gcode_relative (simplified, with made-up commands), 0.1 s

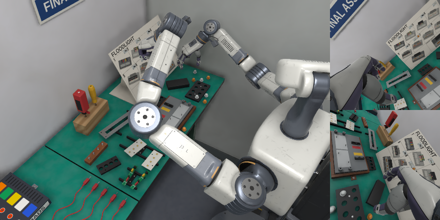R 666 -325 169, 0 0 -100, 58 82 0, 76, tips 15 1 124, 24 91 126, 6 93 125, -10 40 66, -21 39 60. L 612 2 401, 1 0 -100, -100 -3 -1, 50, tips 15 0 125, 15 -87 125, 6 -44 75, -10 -40 66, -21 -39 60. Base. Camera -15 653 1068, 45 -52 -72, -75 -66 0

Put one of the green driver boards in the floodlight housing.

T1 G91 G1 X0.0 Y0.0 Z0.0 A0.0 B0.0 C0.0 S68.6
T1 M100 (thumb) -0.1 2.9 0.0
T1 M100 (middle) 0.0 -2.8 0.0
T2 G91 G1 X-7.5 Y18.2 Z-13.0 A0.0 B-0.5 C0.8 S36.6
T2 M100 (thumb) 0.0 -3.3 0.6
T2 M100 (index) 0.0 3.6 -0.2
